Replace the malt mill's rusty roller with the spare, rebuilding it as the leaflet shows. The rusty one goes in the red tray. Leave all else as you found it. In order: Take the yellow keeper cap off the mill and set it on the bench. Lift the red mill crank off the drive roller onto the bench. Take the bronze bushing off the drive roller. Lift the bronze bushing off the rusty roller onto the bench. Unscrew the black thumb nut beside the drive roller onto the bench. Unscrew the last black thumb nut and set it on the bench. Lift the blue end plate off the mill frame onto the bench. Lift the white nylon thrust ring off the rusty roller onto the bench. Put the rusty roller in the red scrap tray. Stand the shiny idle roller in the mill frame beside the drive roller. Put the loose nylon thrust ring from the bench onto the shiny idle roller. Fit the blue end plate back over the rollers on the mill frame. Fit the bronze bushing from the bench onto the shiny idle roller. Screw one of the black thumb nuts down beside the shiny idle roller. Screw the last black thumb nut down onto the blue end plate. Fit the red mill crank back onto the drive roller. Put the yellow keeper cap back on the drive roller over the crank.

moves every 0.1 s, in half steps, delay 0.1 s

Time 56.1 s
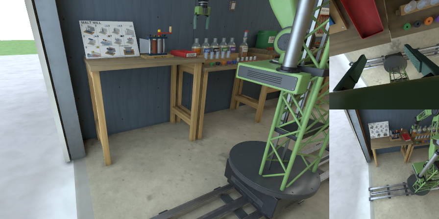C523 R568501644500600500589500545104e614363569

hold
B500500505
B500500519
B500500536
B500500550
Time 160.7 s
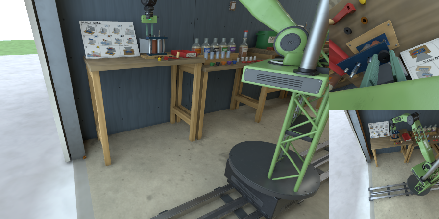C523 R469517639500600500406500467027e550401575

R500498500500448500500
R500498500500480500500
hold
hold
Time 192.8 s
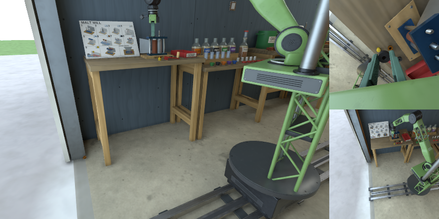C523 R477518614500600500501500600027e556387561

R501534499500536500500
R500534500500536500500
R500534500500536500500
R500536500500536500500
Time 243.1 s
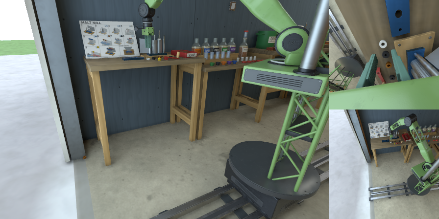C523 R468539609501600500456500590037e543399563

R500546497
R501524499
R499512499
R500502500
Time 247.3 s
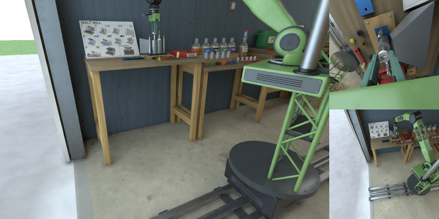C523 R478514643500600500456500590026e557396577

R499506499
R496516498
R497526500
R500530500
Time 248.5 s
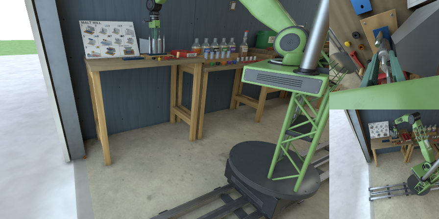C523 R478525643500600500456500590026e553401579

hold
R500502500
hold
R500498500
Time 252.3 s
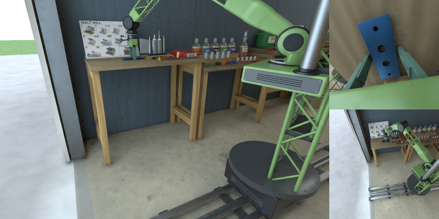C523 R439556613500600500456500590071e522427567

R500498500500500500460
R500500500500500500460
R500500500500500500490
R500500500500500500490
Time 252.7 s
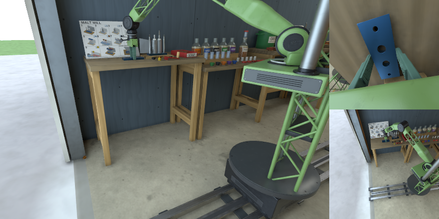C523 R439556613500600500456500590058e522427567

R500486500500500500490
R500464500
R500436500
R500412500
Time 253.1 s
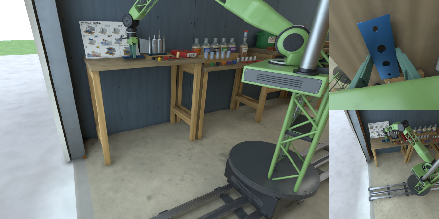C523 R439551613500600500456500590057e523425566

R501400501
R506396503
R511400509
R519400515
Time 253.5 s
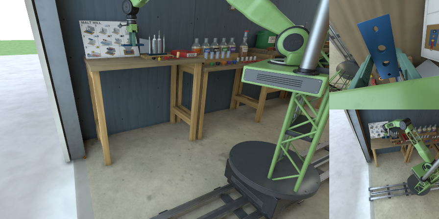C523 R440530613500600500456500590057e529415564

R529404522
R540412528
R551422537
R562434546
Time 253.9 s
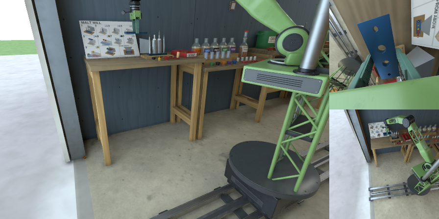C523 R447509619500600500456500590057e538404563

R570448552
R576462558
R580476560
R580484560
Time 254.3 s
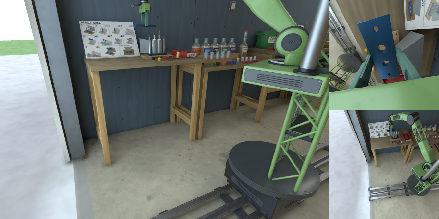C523 R463499631500600500456500590057e550396567

R578496558
R574506557
R559518543
R532530522
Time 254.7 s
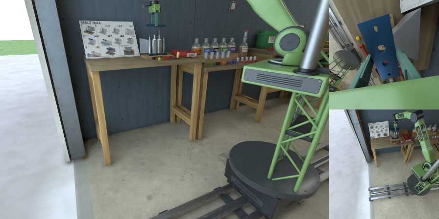C523 R480499644500600500456500590057e560391573

R510532507
hold
hold
hold
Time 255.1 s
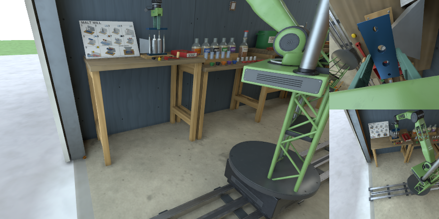C523 R483504645500600500456500590057e561392576

hold
R501514499
R503530500
R501538501
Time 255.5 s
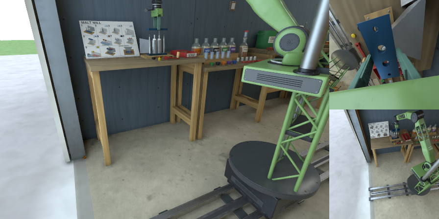C523 R483507645500600500456500590057e561392576

R499536501
R500530500
R500524500
R501516499
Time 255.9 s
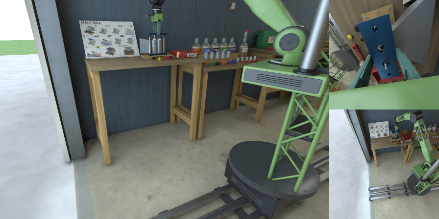C523 R483515645500600500456500590057e559395578

R500514500
R500508500
hold
hold
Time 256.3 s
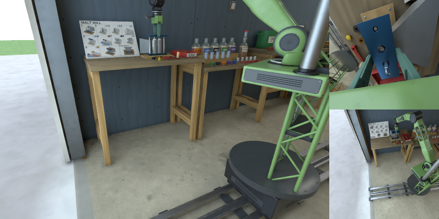C523 R483517645500600500456500590057e558396579

hold
R500504500
R500510500
R500514500
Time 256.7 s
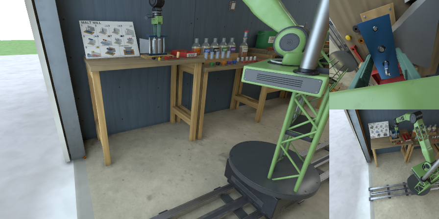C523 R483518645500600500456500590057e558397579

R500510500
R500506500
hold
hold
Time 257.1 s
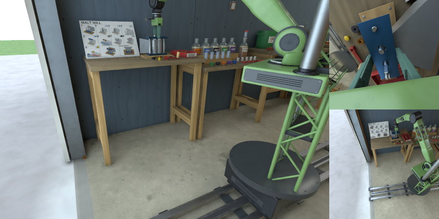C523 R483521645500600500456500590057e557398580

R500500500500498500512
hold
hold
hold
R500490500
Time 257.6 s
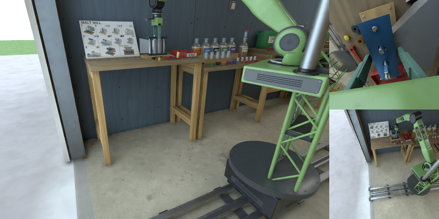C523 R483521645500600500455500589070e557398580

R500470500
R501446499
R500428500
R503424492500500500467
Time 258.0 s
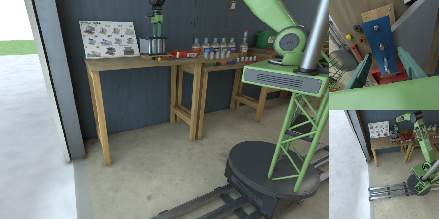C523 R483514645500600500455500589070e559395578

R505432476
R509456454
R516494428
R519532420
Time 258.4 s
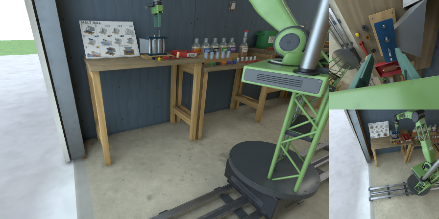C523 R484500640500600500455500589049e564387572

R516556428
R512574445
R509584456
R507590469
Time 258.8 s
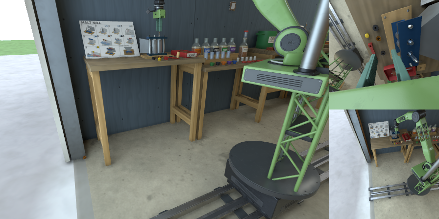C523 R488511625500600500455500590037e564384565

R505594482
R503594489
R502592493
R502576496
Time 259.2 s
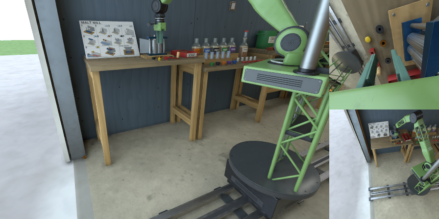C523 R489532620500600500455500589037e557390568

R499554499
R500532500
R500518500
hold
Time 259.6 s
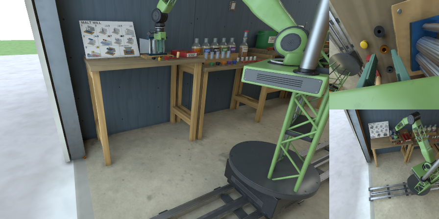C523 R489545619500600500455500589037e552397571

R500502500
hold
R500500500
hold
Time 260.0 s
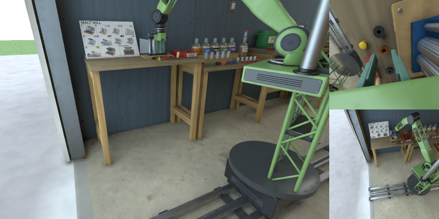C523 R489546619500600500455500589037e551397572

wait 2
R500522500
R499542499
R499544499500502500500
R501530499
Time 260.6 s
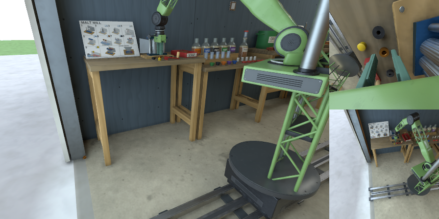C523 R489551619500600500455500589037e550400573

R500516500
hold
R500500500
R500500500500500500463
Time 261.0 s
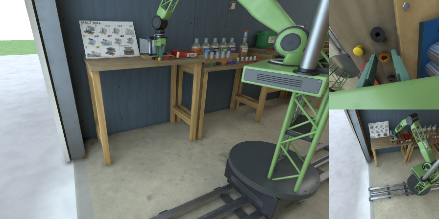C523 R489555619500600500456500590037e548402574

hold
hold
hold
hold
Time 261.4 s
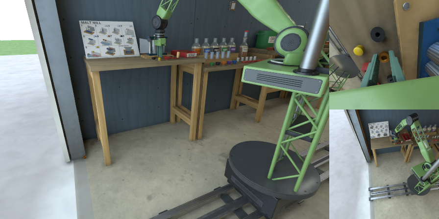C523 R489555619500600500456500590026e548402574

hold
R500496500
R500474500
R500448500
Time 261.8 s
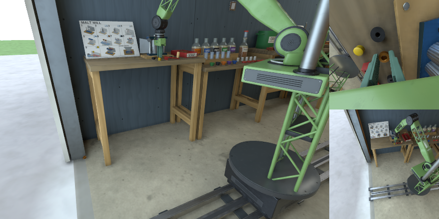C523 R489555619500600500456500590025e548402574

R500422503
R498404504
R498396507
R494396514
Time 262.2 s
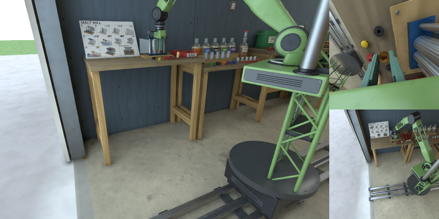C523 R489539619500600500456500590025e554394570

R489398524
R485402533
R478414550
R472432567
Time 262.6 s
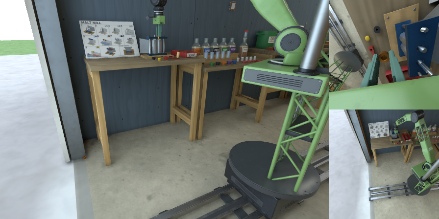C523 R487516624500600500456500590025e561386566

R464460579
R463488578
R475520553
R491536522
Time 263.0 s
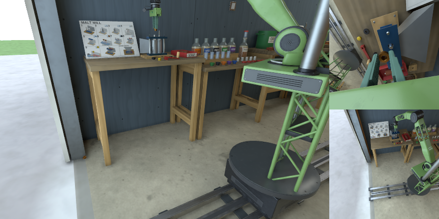C523 R479506640500600500456501590025e559392573

R497526506
R499512501
hold
hold
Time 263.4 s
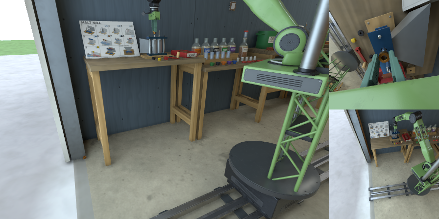C523 R478511643500600500456500590025e557396576

R500508500
R500516500
R500520500
R499518499
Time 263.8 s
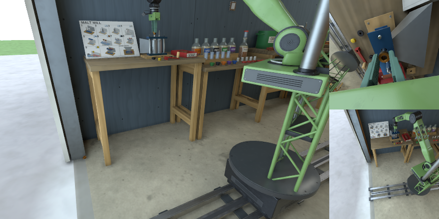C523 R478513643500600500456500590025e557396577

R500518500
R500518500
R500510500
hold
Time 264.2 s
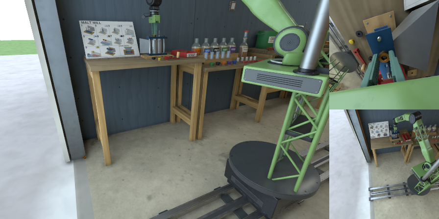C523 R478517643500600500456500590025e556398577

hold
R500514500
R500524500
R500522500
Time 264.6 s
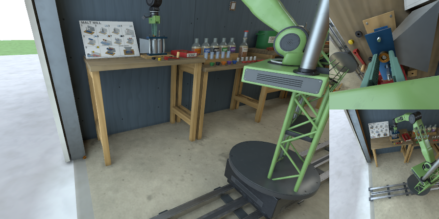C523 R478518643500600500456500590025e555398578

hold
hold
R500506500
R500502500500498500511
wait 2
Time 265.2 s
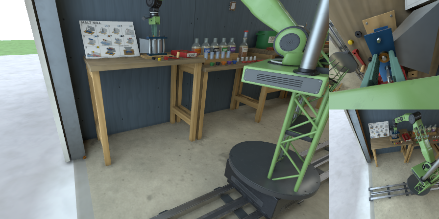C523 R478519643500600500456500590026e555399578

hold
R500498500500502500505
R500478500
R501454499500504500540
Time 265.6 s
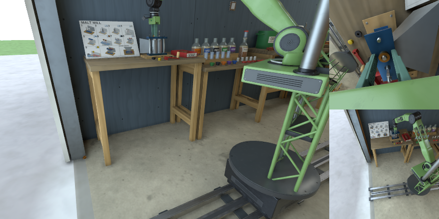C523 R478518643500600500456500590041e555398578

R507436496500518500540
R514432495500530500540
R530444488500536500540
R547462481500536500529
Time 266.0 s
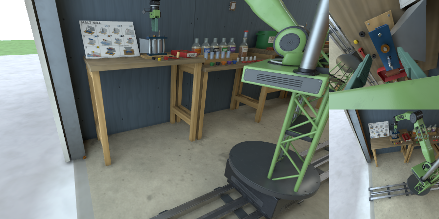C523 R480506642500600500468500595075e559393575

R565478473500536500500
R578492469500538500500
R583498467499538499500
R583500467499536499500
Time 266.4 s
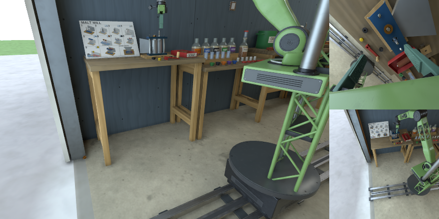C523 R493501637500600500496500600104e570382569

R583500467500536500500
R583500467500536500500
R583500467499536499500
R583500467499536499500
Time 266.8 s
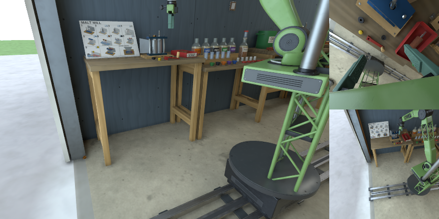C523 R512501629500600500524500597104e582372563

R584498464500536500500
R584498464500536500500
R583500467499536499500
R583500467499536499500
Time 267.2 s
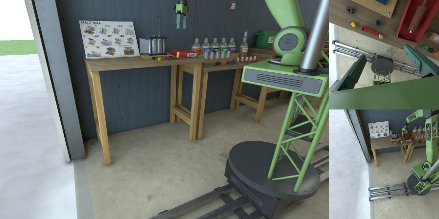C523 R531501621500600501551500586104e593364557

R583500467499536499500
R583500467499536499500
R582500468500536500500
R583500467500536500500
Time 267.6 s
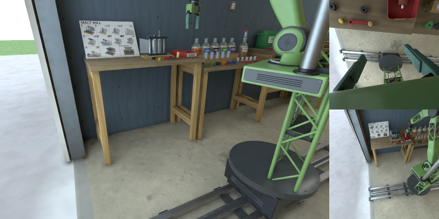C523 R549501614500600500573500569104e605358551

R581504466499536499500
R573510470499536499500
R566516472499536499500
R562522476500536500500
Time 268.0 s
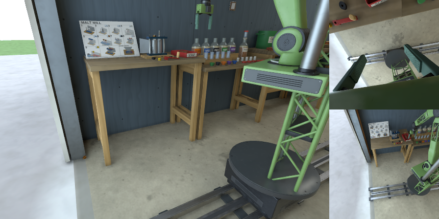C523 R567502606500600500589500546104e615353545

R553532478500536500500
R547538481499538499500
R540546485499536499500
R534554487501536499500
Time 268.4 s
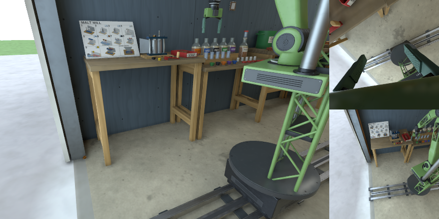C523 R579509601500600499598500518104e619352545

R526562490501536499500
R519566491500536500500
R514574495500536500500
R509576498500534500500
